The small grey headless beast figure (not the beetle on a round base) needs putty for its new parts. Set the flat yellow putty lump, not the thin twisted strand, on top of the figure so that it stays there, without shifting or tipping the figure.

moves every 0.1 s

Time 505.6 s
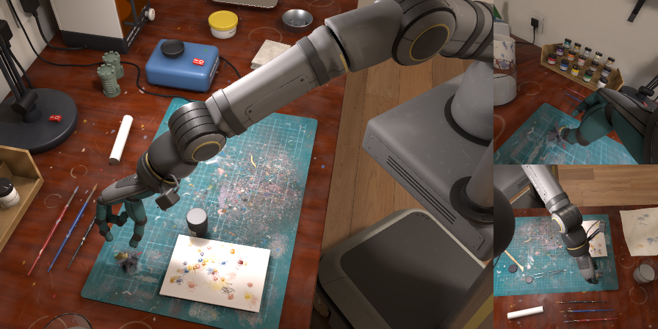C550 R452660348489591460404501529015t513520604i513558605m505536563e554593388

R502501503492519495500t501505499i501495499m500500499
R501503504490517492500t500501500i500499500m500501500
R502505503489516492500t500504499i500497499
R502506503488515492500t500510498i501491498m500500498
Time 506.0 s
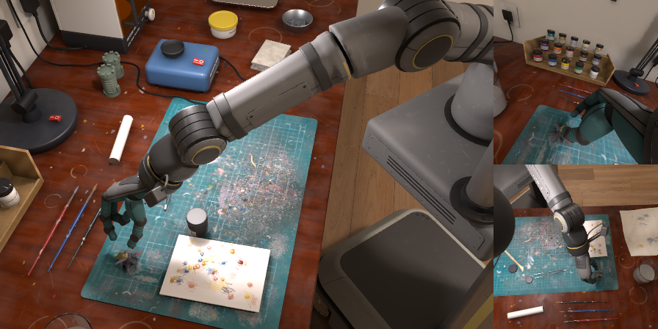C550 R452661348487587452412512546011t513523604i513555604m505537562e554594385

R502507503488515493500t500501500i500499500m500499500
R502509503488515493500t500505499i500495499m500500499
R502510504487514494500t499495502i499506502m500500501
R501510503488508493500
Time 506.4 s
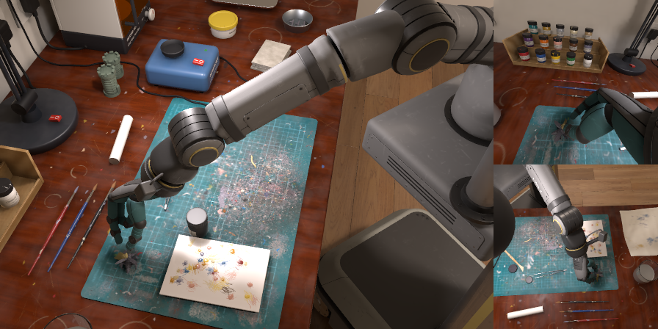C550 R453663349485581443421525556008t513525604i513553605m506537562e554595385

R500510502489501492500
R499509501490495492500t500498500i500502500
R499508502491493492500
R499505502
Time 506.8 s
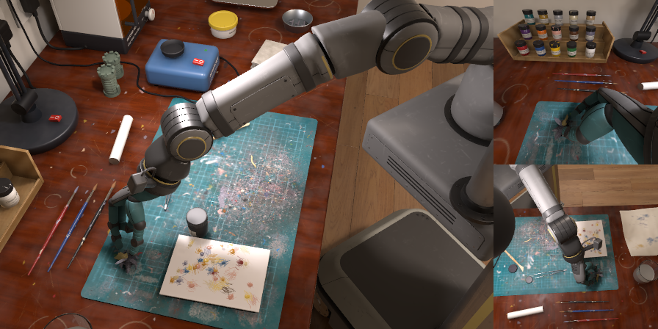C550 R453666348494576435422537550012t512522605i513557605m506537562e550599390

R500503502496497497500
hold
hold
hold
hold
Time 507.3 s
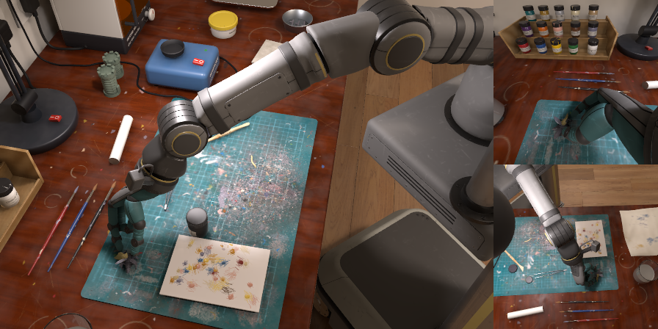C550 R453667349496574433422540548012t512522604i513557605m506537562e549601392

R500500501500499500500
R500501500500498500500
R499501500
R499501500500498500500
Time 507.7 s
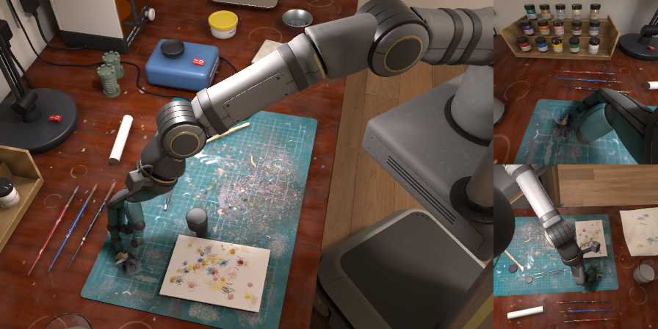C550 R453667348497574433421540547012t512522604i513557605m506537562e549602392

R499501501500498500500
R499502501500498500500
R499502501500498501500
R500502500500498501500
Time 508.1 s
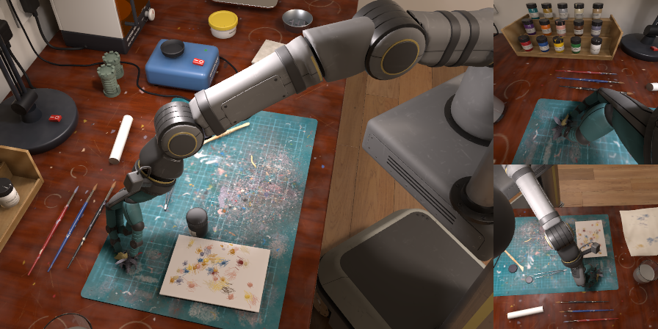C550 R452668348499574433420539545013t513522604i513557605m506537562e548604392

hold
R501500501500499500500
hold
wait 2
R500500500500497500500
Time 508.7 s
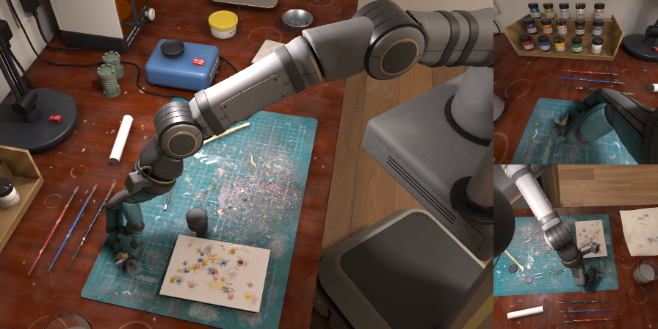C550 R452668348499574433419539544013t513521605i513557605m506537562e548604393

R499500499499493500500
R499500499499491500500t499501500
R498500500499490500500
R499500500500490500500
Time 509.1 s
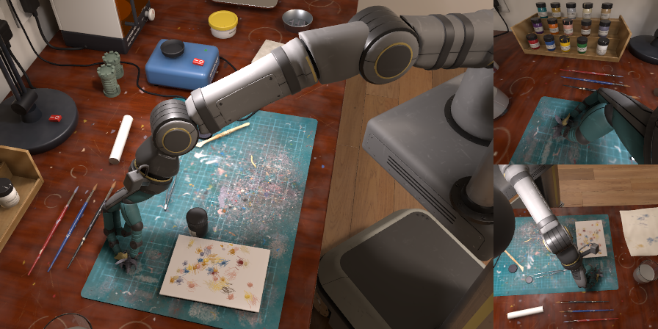C550 R452669348505574433416540538013t513521605i513557605m506537562e547608394

R499499500501490501500
R500499500502491503500
R500499500503492505500
R500498499504493506500
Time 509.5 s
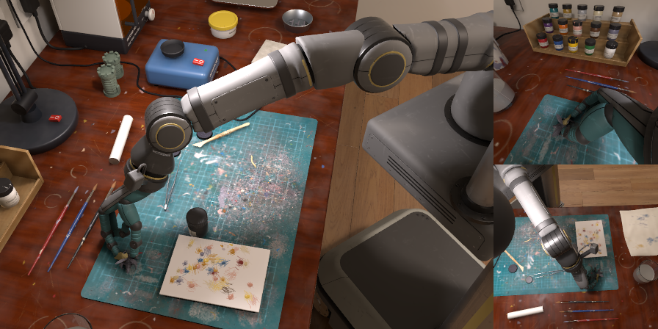C550 R452668348510575434413538530013t513521605i513557605m506537562e546611394

R500498499504494508500t498501500
R501498499504495509500
R501498500504496509500
R501498500t498502499
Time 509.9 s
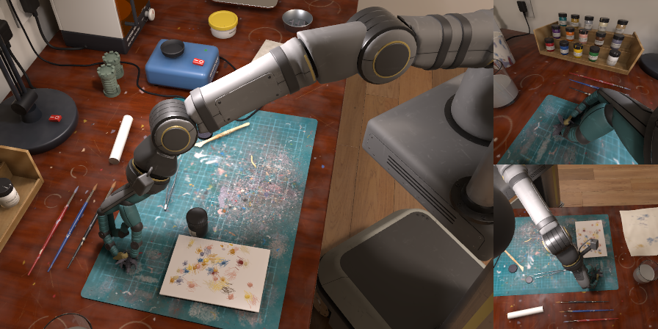C550 R452668347507579439407528526013t513521605i513557605m506537562e547607395

hold
hold
hold
hold
